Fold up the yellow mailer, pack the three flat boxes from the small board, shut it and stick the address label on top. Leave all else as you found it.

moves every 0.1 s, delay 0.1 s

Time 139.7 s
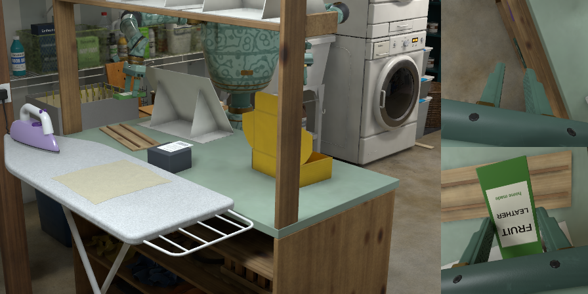C518 R406657900483598488440500580056e399588976 L583646899506589455401500486026e632581972

B506504500
B508505500
B509506500
B511507500
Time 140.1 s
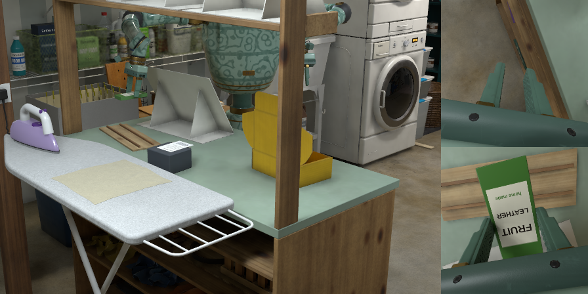C518 R409657897483598488440500580056e401588974 L586646896506589455401500486026e634581970

B513507500
B514508500
B515510500
B517511500
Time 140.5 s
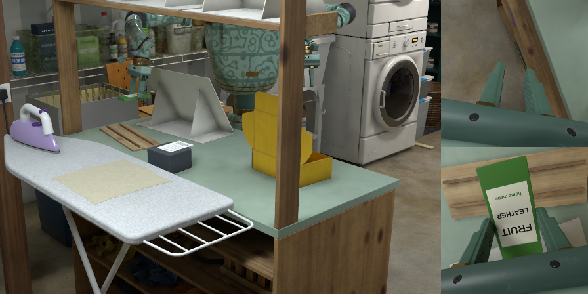C518 R413657892483598488440500580056e405588969 L590646891506589455401500486026e638581965

B518511500
B520512500
B521513500
B522513500
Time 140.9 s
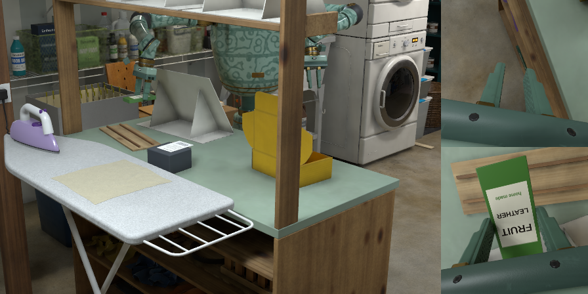C518 R420657885483598488440500580056e411588962 L596646884506589455401500486026e644581958

B523514501
B524515501
B525515500
B526516500
